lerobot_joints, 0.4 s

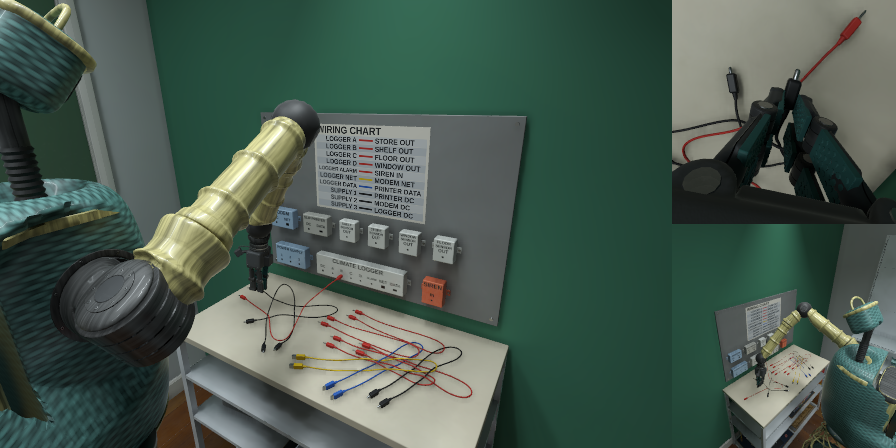R joints 120 -3 39 98 -46 -36 -39, 673 151 111, -3 11 -99, 97 23 0, 12. Torso joints 708. Camera -180 -747 766, 79 52 -34, 54 -84 -2
{"j1.pos": 119.9, "j2.pos": -3.0, "j3.pos": 38.7, "j4.pos": 98.1, "j5.pos": -46.5, "j6.pos": -36.0, "j7.pos": -39.5, "grip.pos": 11, "t1.pos": 708.2}

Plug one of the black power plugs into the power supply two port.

{"j1.pos": 124.0, "j2.pos": -9.3, "j3.pos": 32.4, "j4.pos": 95.5, "j5.pos": -35.7, "j6.pos": -31.3, "j7.pos": -11.1, "grip.pos": 0, "t1.pos": 709.3}
